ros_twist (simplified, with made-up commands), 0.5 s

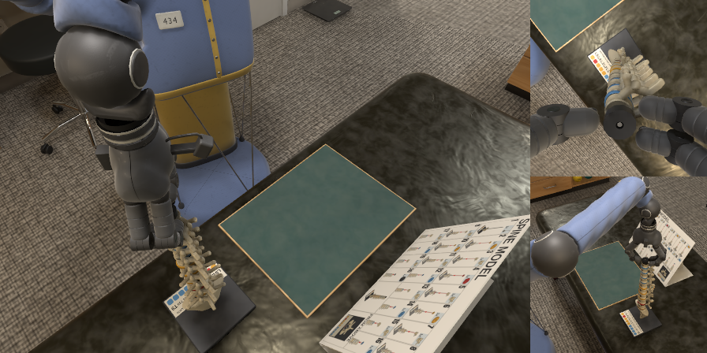R 773 -211 1088, -1 0 -100, 94 -34 0, 32, tips 0 -28 159, 15 26 160, -15 26 160. Base. Camera 1097 -185 1551, -56 23 -79, 41 91 -3

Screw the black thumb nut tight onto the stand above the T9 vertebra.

twist: {linear: {x: 0.000, y: -0.001, z: 0.000}, angular: {x: 0.00, y: 0.01, z: 1.59}}
gripper: {position: 0.032}
thumb: {thumb_x: 0.000, thumb_y: 0.000, thumb_z: 0.000}
index: {index_x: 0.000, index_y: 0.000, index_z: 0.000}
middle: {middle_x: 0.000, middle_y: 0.000, middle_z: 0.000}
cmd_vel: {linear: {x: 0.000, y: 0.000}, angular: {z: 0.000}}
